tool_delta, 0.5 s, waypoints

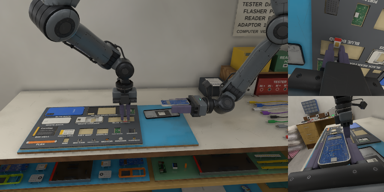R 121 400 810, -100 -1 -10, -10 0 100, 49. L -72 466 839, 0 100 1, -100 0 -9, 14. Base. Camera 499, 1 40 91, 100 -1 0

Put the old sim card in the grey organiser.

R500500500500500500486 L540544492500500432494
